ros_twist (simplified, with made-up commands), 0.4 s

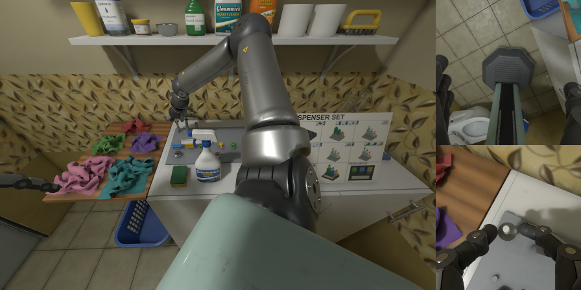R 647 -577 959, 56 -33 -76, -49 -87 2, 24, tips 0 -22 144, 23 102 129, 0 20 146, -23 102 129. L 484 29 1132, 0 0 -100, 0 -100 0, 126, tips 0 76 145, 23 -74 147, 0 -74 147, -23 -74 147. Base. Head -61 42. Camera 96 -75 1407, 36 -64 -68, -87 -49 0

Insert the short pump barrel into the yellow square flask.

right_twist: {linear: {x: 0.000, y: 0.000, z: 0.000}, angular: {x: 0.00, y: 0.00, z: 0.00}}
right_gripper: {position: 0.014}
right_thumb: {thumb_x: 0.000, thumb_y: 0.011, thumb_z: 0.000}
right_index: {index_x: 0.000, index_y: 0.000, index_z: 0.000}
right_middle: {middle_x: 0.000, middle_y: -0.014, middle_z: 0.000}
right_ring: {ring_x: 0.000, ring_y: 0.000, ring_z: 0.000}
left_twist: {linear: {x: 0.000, y: 0.000, z: 0.000}, angular: {x: 0.00, y: 0.00, z: 0.00}}
left_gripper: {position: 0.126}
left_thumb: {thumb_x: 0.000, thumb_y: 0.000, thumb_z: 0.000}
left_index: {index_x: 0.000, index_y: 0.000, index_z: 0.000}
left_middle: {middle_x: 0.000, middle_y: 0.000, middle_z: 0.000}
left_ring: {ring_x: 0.000, ring_y: 0.000, ring_z: 0.000}
cmd_vel: {linear: {x: 0.000, y: 0.000}, angular: {z: 0.000}}
head: {pan: 0.00, tilt: 0.00}
